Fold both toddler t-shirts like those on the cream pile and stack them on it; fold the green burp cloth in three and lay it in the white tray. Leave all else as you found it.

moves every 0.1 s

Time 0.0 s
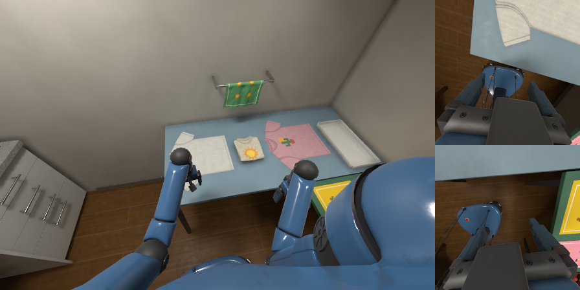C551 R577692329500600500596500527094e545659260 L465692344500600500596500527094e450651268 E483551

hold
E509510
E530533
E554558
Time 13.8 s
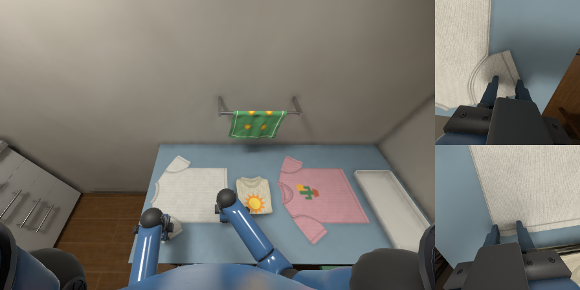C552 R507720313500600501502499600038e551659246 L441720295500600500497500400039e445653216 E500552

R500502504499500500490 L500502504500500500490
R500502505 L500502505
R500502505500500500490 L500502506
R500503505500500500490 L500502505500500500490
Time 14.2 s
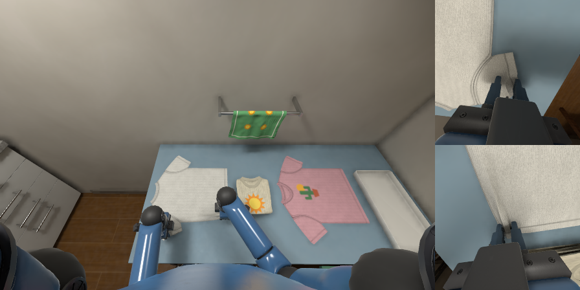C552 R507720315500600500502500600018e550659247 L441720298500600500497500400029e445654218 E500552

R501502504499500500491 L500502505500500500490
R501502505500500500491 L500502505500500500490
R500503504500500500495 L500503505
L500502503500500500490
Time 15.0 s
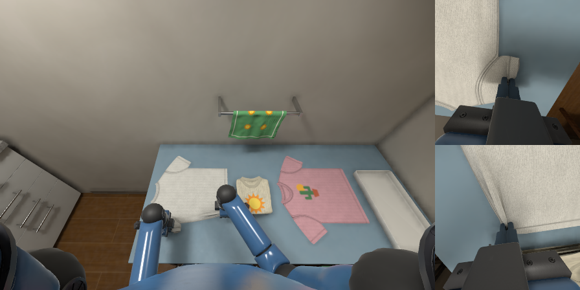C552 R507720317500600500502500600004e549659249 L441720299500600500498500400005e445655220 E500552

L499502500
hold
hold
L500502500500500501490
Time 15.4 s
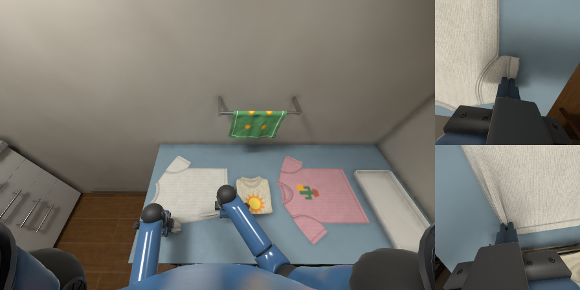C552 R507720316500600501502499600004e549659249 L441720299500600500498500400004e445655220 E500552

hold
L500500500
R500501500 L500497501
R501499501499501500500 L500493502
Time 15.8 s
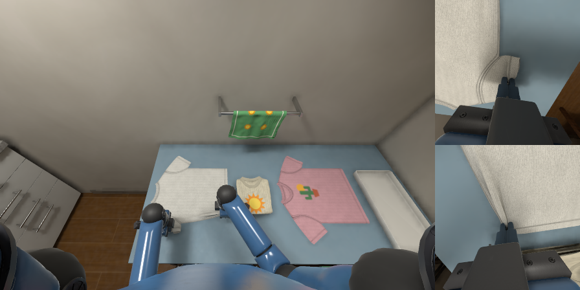C552 R507719316500600500502500600004e550659248 L441719299500600500498500400004e445655220 E500552

R501497501 L500488504
R500495501 L500485506
R500495501 L500483508
R500495501499500500500 L500483510
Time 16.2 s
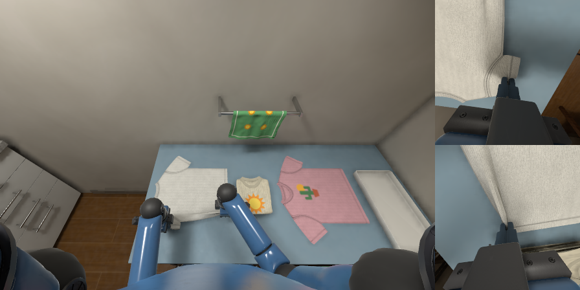C552 R507718317500600500503500600004e549659249 L441712302499600500498500400004e445655222 E500552

R500495502497500500500 L500483512
R500496503496500500500 L500484514
R500496503496500500500 L500484517
R500497503496500500500 L500487518499501500500
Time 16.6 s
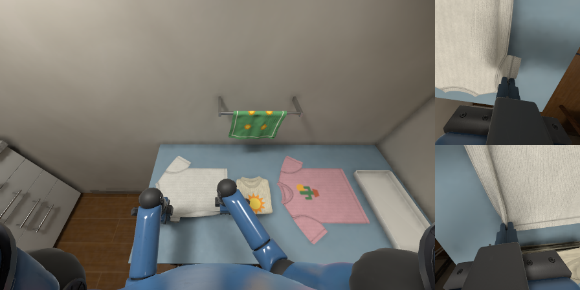C552 R507716318500600495503505600004e548659252 L441705308499600500498500400004e444657229 E500552

R500497503495500500500 L501491519
R500497504494500500500 L501494520497500500500
R501498504494500500500 L500495521496500500500
R500499505493500500500 L500496522496500500500
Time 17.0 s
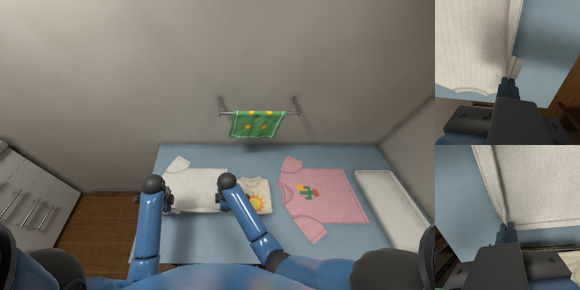C552 R508715320499599485503515599004e545658257 L442702318499600495497495400004e444659241 E500552

R500499505492500499500 L500497522495500500500
R500498505492500500500 L500500522493500500500
R500499504493500500500 L500503519493500500500
R500501504492500500500 L500505513495500500500
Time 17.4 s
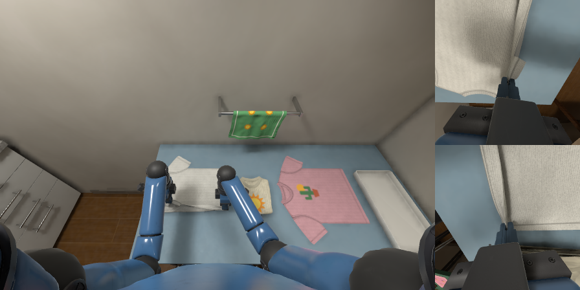C552 R508715321500596474503526596004e542656264 L442702327499599485497485401004e443658255 E500552

R500501504492500500500 L500503506
R500500502495500500500
L500499500500500500500
hold
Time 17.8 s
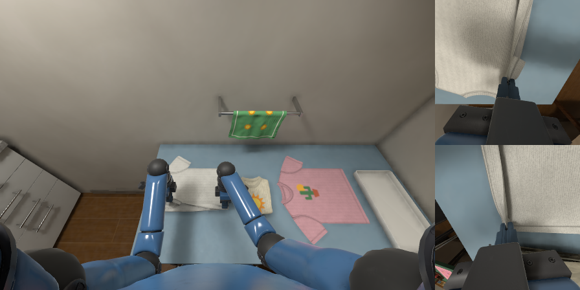C552 R508715323499595468503532595004e541655269 L442703328499599484497484401004e443658258 E500552

hold
hold
hold
L500501502
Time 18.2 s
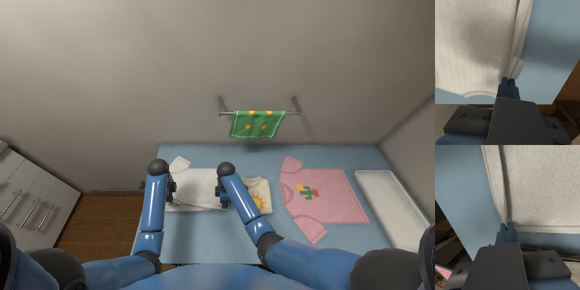C552 R507715322499595468502532595004e541655269 L442703328499599484497484401004e443658258 E500552

R500500500499500500500 L500503504499500500500
R500500501 L500504507
R500500502498500500500 L500506510498500500500
R500501502497500500500 L501508513498500500500
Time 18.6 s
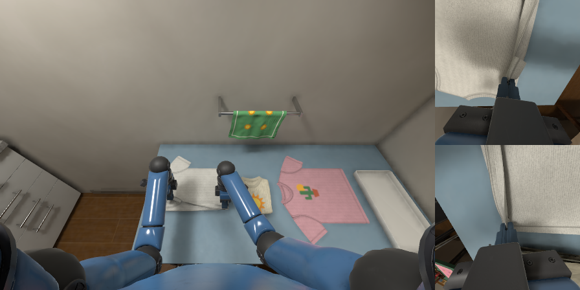C552 R508715323499594466502534594004e540655270 L442705332499598482497482402004e443658262 E500552

R500501502497500500500 L501510516497500500500
R500501501497500500500 L500511516496500500500
R501501501497500500500 L500511515494500500500
R500501502497500500500 L500512513491500500500
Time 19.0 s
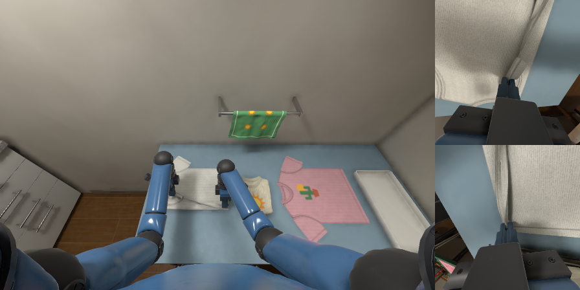C552 R508716324499592461502539592004e540654273 L442711339499597474497474404004e443655272 E500552

R500502502496500500500 L500513512489500500500
R500502501497500500500 L500511510490500500500
R500502501497500500500 L500509509492500500500
L500507506494500500500
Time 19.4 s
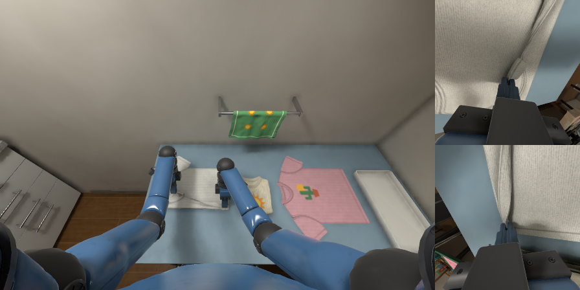C552 R508717324499590457502543590004e538652276 L442716343499592460497460408004e443650286 E500552

R500500500499500500500 L500504503496500500500
L500501501
hold
hold
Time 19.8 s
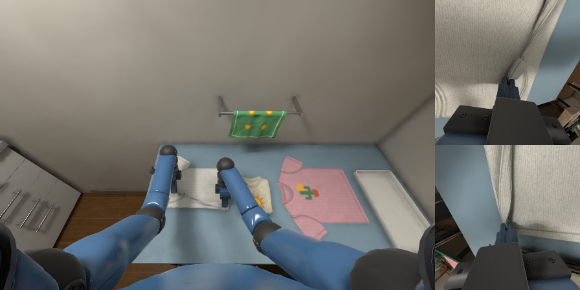C552 R508717324499590456502544590004e538652277 L442716344499591458497458409004e443648290 E500552

hold
R500500500500500500525 L500500500500500500524
hold
hold
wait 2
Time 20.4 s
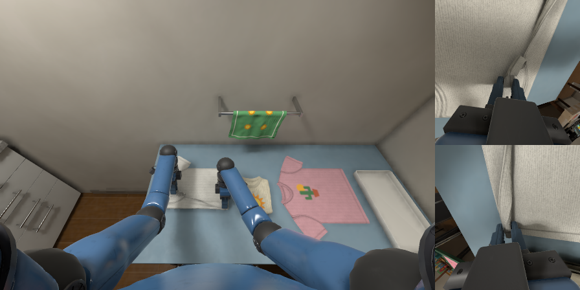C552 R508717324499590457502543590019e538652277 L442716344499591458497458409021e443648289 E500552

hold
hold
L500500501
R500499502 L500499502
R500499503 L500498503
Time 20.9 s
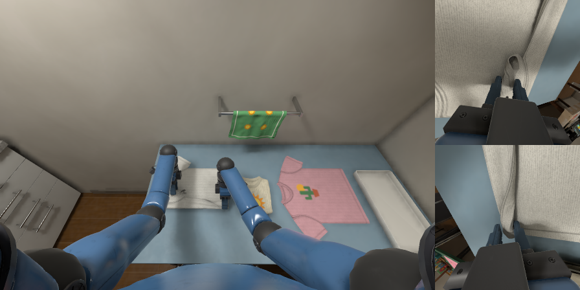C552 R508717325499590456502544590029e538652277 L442716344499591458497458409028e443648290 E500552

R500498504 L500498504
R500498505 L500498505
R501498504499500501500 L500498505499499501500
R500498503 L500498504
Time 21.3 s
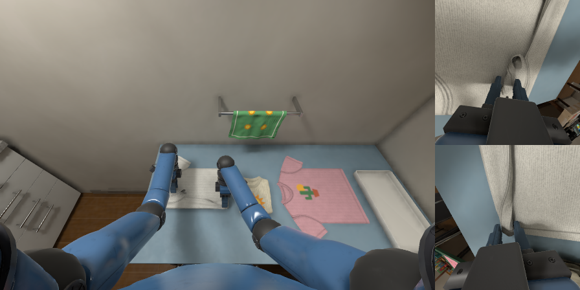C552 R508716327499590456502544590029e538651279 L442715346499590457498457410028e443647293 E500552

R500499502 L500499502500500500500
R500499501 L500499501
hold
hold
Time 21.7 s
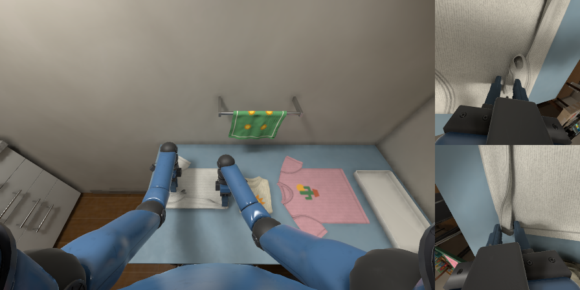C552 R508715327498590456502544590029e538651280 L442715347499590457498457410028e443646293 E500552

hold
hold
R500500500502500500500 L500500500502500500500
R500501500504500500500 L500501500504500500500
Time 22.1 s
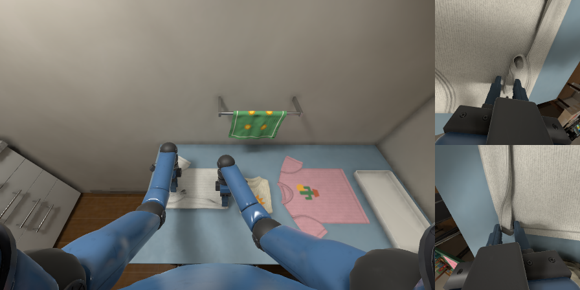C552 R508716327498591458502543590029e538651279 L442715347499591459498459409028e443647292 E500552

R500501500507500500500 L500501500506500500500
R500500501509500500500 L500501500508500500500
R500501502511500499500 L500502501510500500500
R500502503513500499500 L500502502512500499500
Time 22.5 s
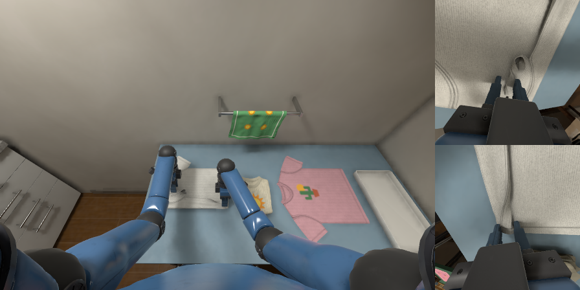C552 R508716328499596471502529596029e539654273 L442716347499596472498472404028e443650286 E500552

R501502503514500500500 L500502503513501499500
R500501503513500500500 L500502503513501500500
R500502504512500500500 L500502504511500500500
R500502506510500500500 L500502507510500500500
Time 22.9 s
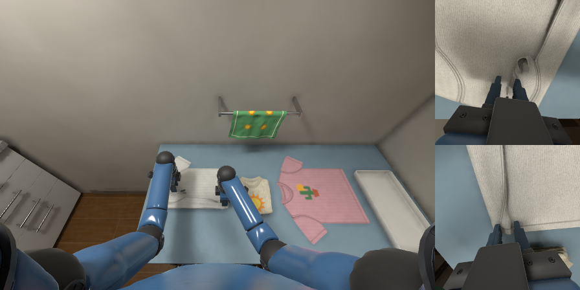C552 R508717330500600490502510600029e542656265 L442717349500599490497490401028e443654276 E500552

R500502508509500500500 L500502510509500500500
R500502510508500500500 L501502512508500500500
R500501510505500500500 L501501512505500500500
R500500509 L500500511
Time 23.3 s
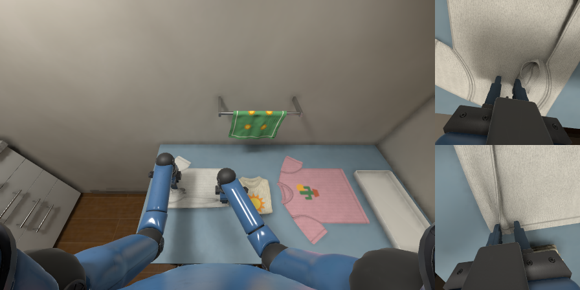C552 R508718334500600500502500600029e543657262 L443718354500600499497499400028e443655274 E500552

R500500510 L500500511501500500500
R500500511 L500500512
R500500511 L500500513
R500500512 L500500514
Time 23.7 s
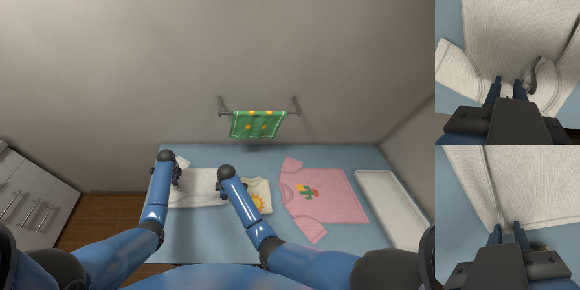C552 R508718339500600500502500600029e542656266 L443718360500600500497500400028e443653279 E500552

R501500512 L500500513
R501500512 L500499512
R500498513501500500497 L500498511
R500497512501500500509 L500497511
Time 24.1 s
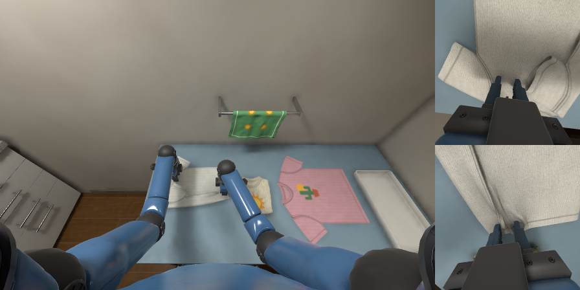C552 R508717344500600500502500600029e540655271 L443717365500600500497500400028e443651285 E500552

R500494512500500500490 L500494510
R500490512 L499490510
R500489511 L499489508
R500490509500500500507 L499489507
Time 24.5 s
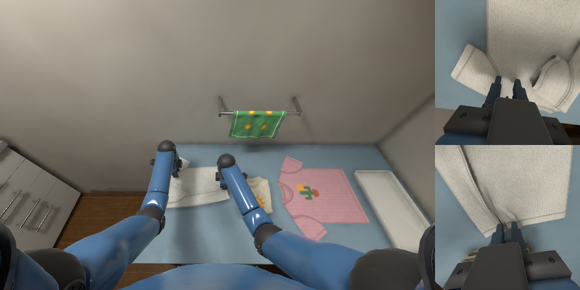C552 R508714349500600500503500600019e539653275 L443713369500600500497500400028e443649289 E500552

R500492506 L500492505
R500494504 L500495502
R500497502 L500497501
hold
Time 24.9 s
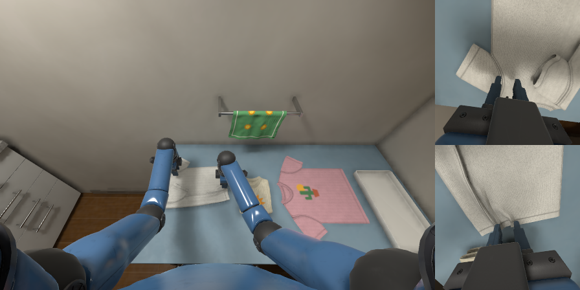C552 R508712351500600500502500600028e538652277 L442711370500600500497500400028e443648290 E500552

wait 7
R500499499
hold
hold
hold
R500500497500500500479
R500500494
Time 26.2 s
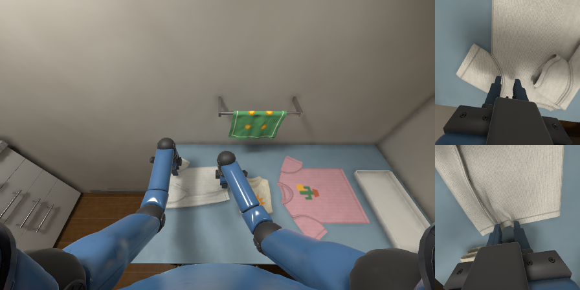C552 R508711350500600500503500600028e539652276 L442712370500600500497500400028e443648290 E500552

R499500489
R499500486
R499501483
R499503482
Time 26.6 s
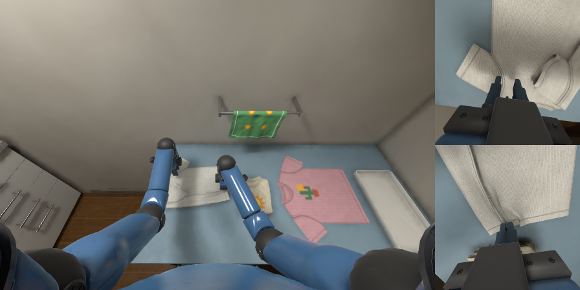C552 R508712345500600500502500600004e540654271 L442712370500600500497500400028e443648290 E500552

R500506481
R500508483
R500511488
R500512493
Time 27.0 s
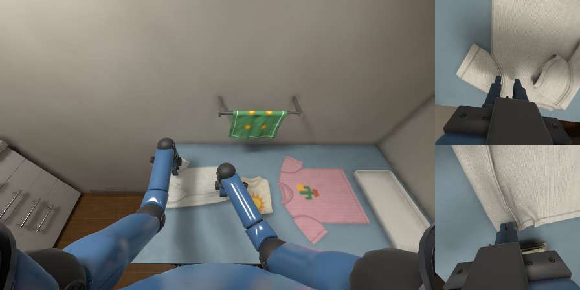C552 R508715338500600500502500600004e542656265 L442711370500600500497500400028e443648291 E500552

R500509497
R500506500
R500503500
hold
